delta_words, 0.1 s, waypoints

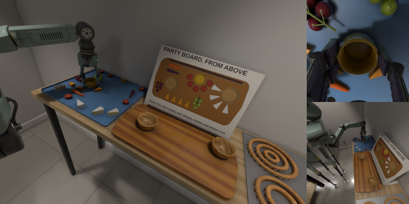R -281 397 671, 0 100 0, 98 0 21, 56. Base. Camera 435, 10 58 81, 99 -16 0

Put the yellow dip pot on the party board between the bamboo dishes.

R right 8 up 37 near 4 cw 1 close 5 B499501500
